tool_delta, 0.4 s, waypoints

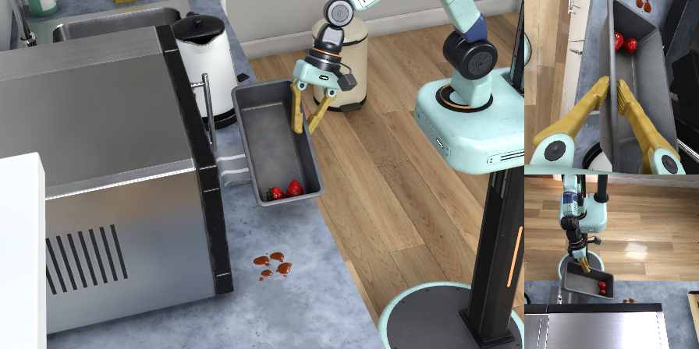R 26 784 1135, -34 87 -36, -88 -43 -21, 3. Camera 923, -4 62 78, 100 7 0

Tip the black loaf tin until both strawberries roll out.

R474496485499499499497
